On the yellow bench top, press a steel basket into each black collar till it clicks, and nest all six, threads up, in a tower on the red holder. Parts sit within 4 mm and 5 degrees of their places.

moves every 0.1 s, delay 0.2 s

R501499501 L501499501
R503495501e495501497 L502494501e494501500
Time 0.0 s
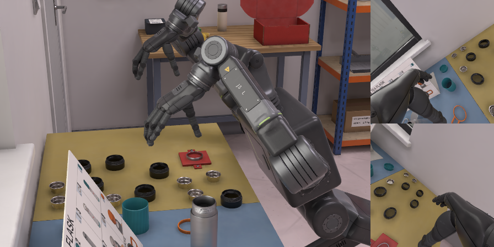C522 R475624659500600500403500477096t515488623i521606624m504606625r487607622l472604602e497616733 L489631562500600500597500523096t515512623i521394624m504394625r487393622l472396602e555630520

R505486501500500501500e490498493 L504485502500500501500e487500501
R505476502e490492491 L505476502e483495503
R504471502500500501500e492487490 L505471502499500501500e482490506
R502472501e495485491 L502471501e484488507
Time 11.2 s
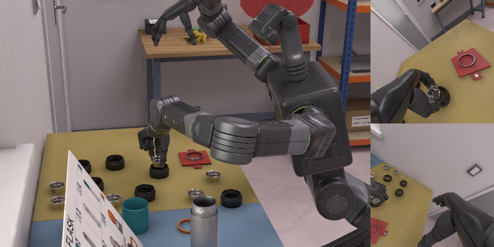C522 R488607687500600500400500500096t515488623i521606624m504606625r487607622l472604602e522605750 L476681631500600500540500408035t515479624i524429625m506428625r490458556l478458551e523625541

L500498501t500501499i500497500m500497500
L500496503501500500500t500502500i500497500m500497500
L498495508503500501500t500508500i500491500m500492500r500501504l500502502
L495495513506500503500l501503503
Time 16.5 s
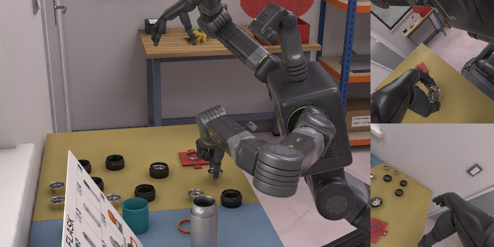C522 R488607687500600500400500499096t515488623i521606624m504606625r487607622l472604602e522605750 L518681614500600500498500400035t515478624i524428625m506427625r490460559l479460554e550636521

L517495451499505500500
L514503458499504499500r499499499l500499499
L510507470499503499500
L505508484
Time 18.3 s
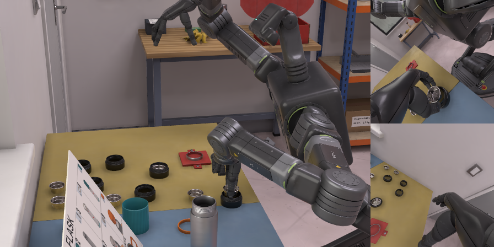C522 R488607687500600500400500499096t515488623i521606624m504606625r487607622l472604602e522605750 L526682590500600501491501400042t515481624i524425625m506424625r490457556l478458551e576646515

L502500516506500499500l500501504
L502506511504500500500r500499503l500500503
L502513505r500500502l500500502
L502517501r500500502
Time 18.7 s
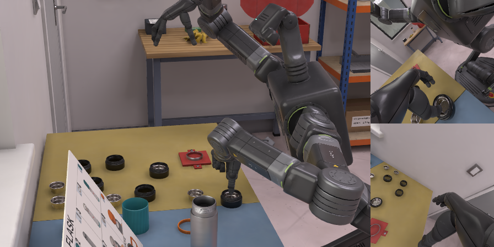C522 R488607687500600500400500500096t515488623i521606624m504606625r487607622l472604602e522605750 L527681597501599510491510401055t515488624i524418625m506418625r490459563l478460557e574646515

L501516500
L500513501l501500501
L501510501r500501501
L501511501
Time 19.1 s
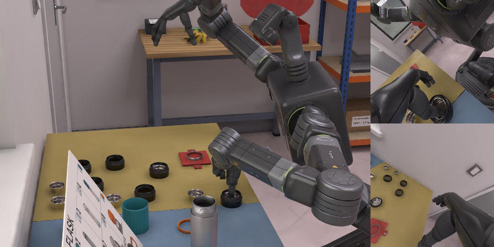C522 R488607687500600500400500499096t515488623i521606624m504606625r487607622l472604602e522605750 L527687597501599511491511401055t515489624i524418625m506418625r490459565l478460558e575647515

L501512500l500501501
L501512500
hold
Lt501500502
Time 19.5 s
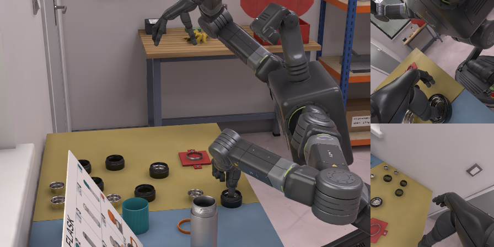C522 R488607687500600500400500499096t515488623i521606624m504606625r487607622l472604602e522605750 L527688597500600509491509401056t515489623i524418625m506418625r490460566l479461559e575646515

hold
L501510500
L501505500
L501499500t501501501
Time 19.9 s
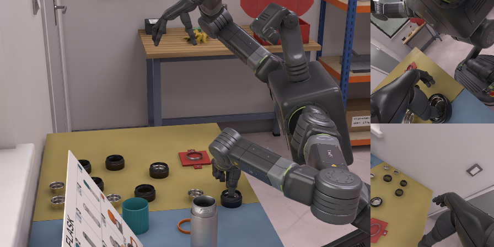C522 R488607687500600500400500500096t515488623i521606624m504606625r487607622l472604602e522605750 L527688597500600507491507401055t515488624i524418625m506418625r490460566l479461560e574646515

L500493500504500499500
L499487500503499499500
L494479500501497500500t500501500
L488477500499494500500t499500499
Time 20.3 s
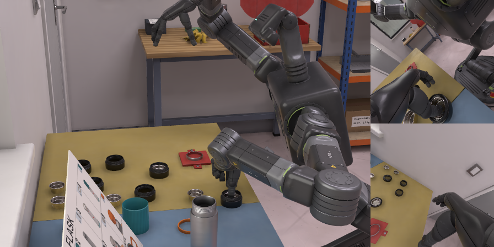C522 R487607687500600500400500500096t515488623i521606624m504606625r487607622l472604602e522605750 L526687597501600510491510401056t516489625i524418625m506418625r490460566l479461560e574646515

L479483499498490500500
L472492498497486500500
L467501498496484500500e483492502
L466507498495484500500e481490502
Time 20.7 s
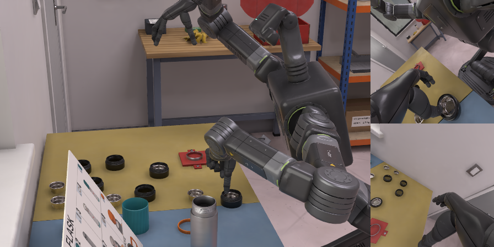C522 R488607687500600500400500499096t515488623i521606624m504606625r487607622l472604602e522605750 L520680597500600508502508400056t515489624i524418625m506418625r490460566l479461560e570644515

L469512498496485500500
L475517498497488500500
L483516499498492500500
L490512499498495501500
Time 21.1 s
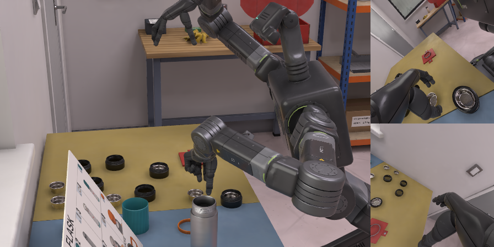C522 R488607687500600500400500499096t515488623i521606624m504606625r487607622l472604602e522604750 L506684595500600502524502403056t515489624i524418625m506418625r490460566l479461560e563642516

L496506500
R502499501
L501499501500500500500
hold
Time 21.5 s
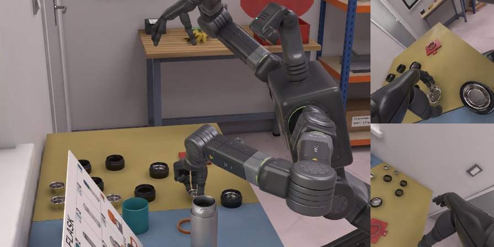C522 R488607687500600500400500500096t515488623i521606624m504606625r487607622l472604602e522604750 L502688595500600500530500405056t515489624i524418625m506418625r490460566l479461560e562642517

Lt500497500i500503500m500503500
Lt500491500i500508500m500508500
Lt500488500i500512500m500512500
Lt500495500i500502500m500502500
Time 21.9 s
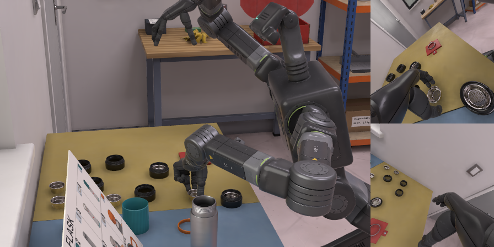C522 R488607687500600500400500499096t515488623i521606624m504606625r487607622l472604602e522604750 L502688595500600500530500405050t515486624i524421625m506421625r490460566l479461560e562642517

Lt500501500i500501500m500501500
Lt500499500i500502500m500502500
Lt501491498i499507499m500507498r500500498l500499498
Lt501484497i499509499m500509498r500500497l501500497
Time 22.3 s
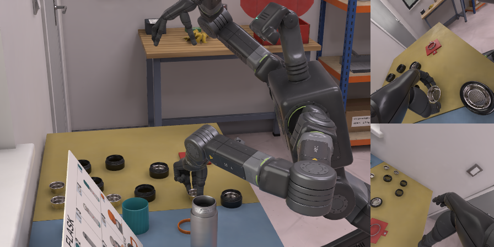C522 R488607687500600500400500499096t515488623i521606624m504606625r487607622l472604602e522604750 L502688595500600500530500405041t515481624i524425625m506425625r490460566l479461560e562642517

L500498501500499500500t501483496i499508498m500508497l501499497
L494491501500497500500t501484497i499509498m500509498r500500497l501499497
L485484502500495500500r500500497
L470477503500490500500t501484497l500500498e478485506
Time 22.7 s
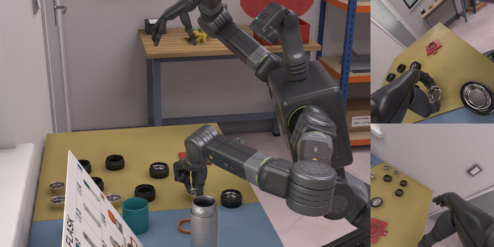C522 R488607687500600500400500500096t515488623i521606624m504606625r487607622l472604602e522604750 L502688595500600500531500405035t515479624i524428625m506429625r490460563l479461557e562642517

L457474504500485500500r500500497l500500498
L448479505499482501500
L447489505499482500500r500499497l500499498
L453499504500484500500
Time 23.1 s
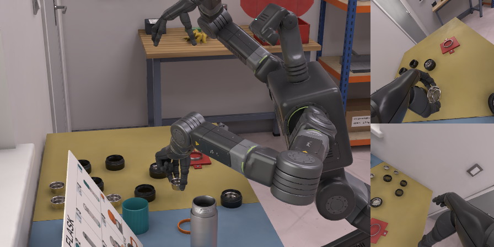C522 R488607687500600500400500500096t515488623i521606624m504606625r487607622l472604602e522605750 L488679595500600501546500411035t515479624i524429625m506429625r490460560l479460554e554637519

L462505503500487501500e476493513
L478508502500492501500r499499499l500499498
L490508501500496501500
hold
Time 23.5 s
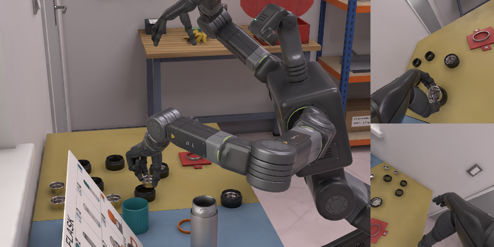C522 R488607687500600500400500500096t515488623i521606624m504606625r487607622l472604602e522605750 L469679597501600500563500423035t515479624i524429625m506429625r490459558l479459552e542633525

Lr500499499
hold
L501500501
hold
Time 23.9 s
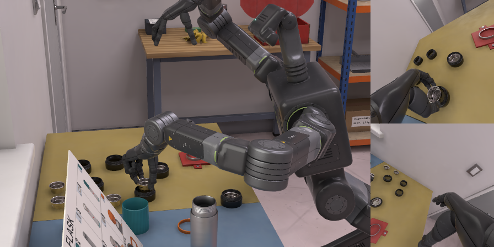C522 R488607687500600500400500499096t515488623i521606624m504606625r487607622l472604602e522605750 L468681597500600500565500424035t515479624i524429625m506429625r490458556l478458551e540633526

hold
L501500501t500492499i500504500m500504499
L500501501t500501500i500501500m500501500
L500501501i500499500m500499500
L500501501t500501500i500498500m500498500
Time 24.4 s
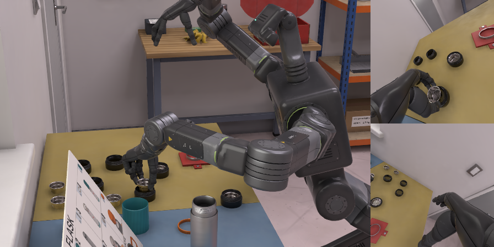C522 R488607687500600500400500499096t515488623i521606624m504606625r487607622l472604602e522605750 L468681597500600500565500424035t515479624i524429625m506429625r490458556l478458551e540633526

L500499501t500501500i500497500m500497500
L499497503501500501500t500502500i500497500m500497500
L496495507503500503500t500508500i500492500m500491500r500500503l500501503
L492495512504500504500t500507500r500501504
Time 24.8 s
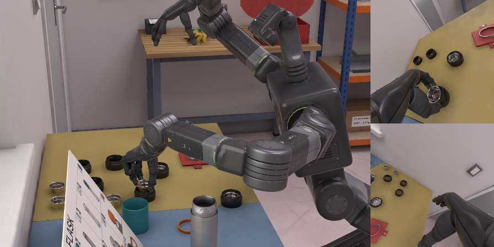C522 R488607687500600500400500500096t515488623i521606624m504606625r487607622l472604602e522605750 L467682597500600500565500424040t515482624i524426625m506426625r490458556l478458551e540633526

L491497513505500504500i500494500r500503505l501502506
L491499512505500504500r500501505l500501504
L495506508503500503500r500500504l500500503
L498513504r500499503l500500502
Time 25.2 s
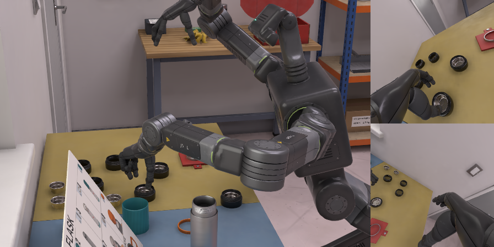C522 R488607687500600500400500500096t515488623i521606624m504606625r487607622l472604602e522605750 L464681601496600505565507424055t515488624i524419625m506418625r490459560l478460554e538634527

L501517501r500500502
L501517501r500500502
L501514500l500500501e499503500
L501512501r500500501e498502501
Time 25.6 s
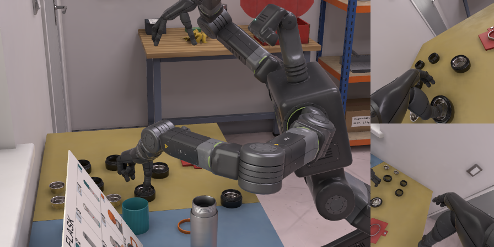C522 R488607687500600500400500500096t515488623i521606624m504606625r487607622l472604602e522605750 L462687603493599508564510424056t515489624i524418625m506418625r490460565l478460558e537636527

L501514500500500500500e499504500
L501517500e499505500
L501517499t501499501l501501501
Lt501498501
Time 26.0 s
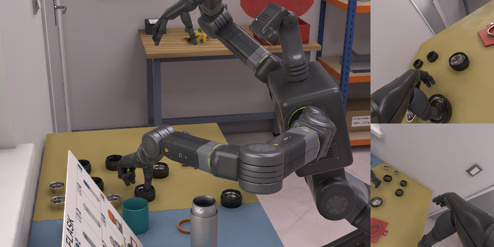C522 R488607687500600500400500499096t515488623i521606624m504606625r487607622l472604602e522605750 L462688604493599508564511424057t514490624i524418625m506418625r490460566l478460559e536636527

Lt502497501
hold
L502515499
L502508499
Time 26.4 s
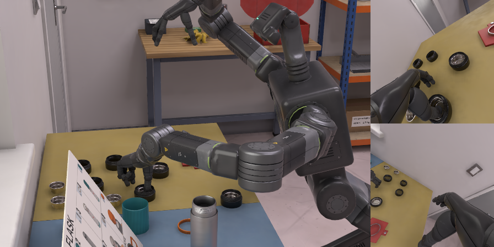C522 R488607687500600500400500499096t515488623i521606624m504606625r487607622l472604602e522605750 L462688604493600507565509424057t514490624i524418625m506418625r490460566l479461560e535636528

L502499499
L501492500t502498502
L501485500t502498501
L502478500t500501500
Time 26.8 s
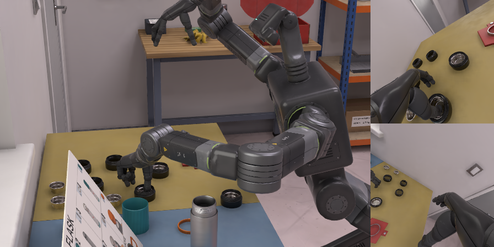C522 R487607687500600500400500500096t515488623i521606624m504606625r487607622l472604602e522605750 L462688603495600507565509424055t515488624i524418625m506418625r490460566l479461560e536636528

L501477499501499501500t499501499
L492483492499496499500
L483492484497493497500
L472501475496490496500e491493507
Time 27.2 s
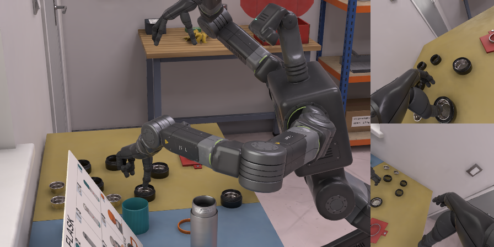C522 R488607687500600500400500499096t515488623i521606624m504606625r487607622l472604602e522605750 L462680603493599508565511425055t516488625i524418625m506418625r490460566l479461560e537634527

L468507470495488496500
L473513474496490496500
L483517483497493497500
L492516492
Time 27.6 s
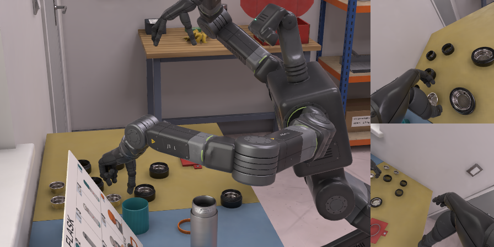C522 R488607687500600500400500500096t515488623i521606624m504606625r487607622l472604602e522605750 L449683591499600501577502436055t515488624i524418625m506418625r490460566l479461560e532632531

L498511498
hold
L501501501
hold
